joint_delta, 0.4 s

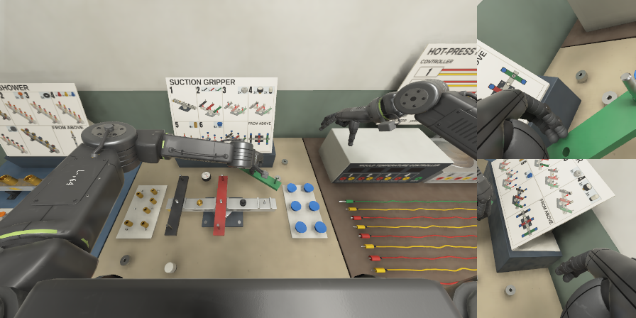R joints 76 76 -71 103 97 -60 -15, 513 -325 282, 0 0 -100, 77 64 0, 81, tips 13 -11 103, 20 89 104, 5 90 105, -9 34 56, -18 33 50. L joints 79 18 -103 103 42 -61 71, 475 -67 133, -3 0 -100, -86 51 3, 22, tips 10 -22 103, 20 -54 105, 6 -58 105, -8 -36 47, -18 -35 43. Torso joints 806. Base. Head 0 52. Camera 129 -2 649, 61 0 -79, 0 -100 0

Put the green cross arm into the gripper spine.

R499500500500500501500500t500500500r500500500l500500501 L536525486538591613306485t505476490i498511497m499512495r500501500l501501501 B500500500 E501499
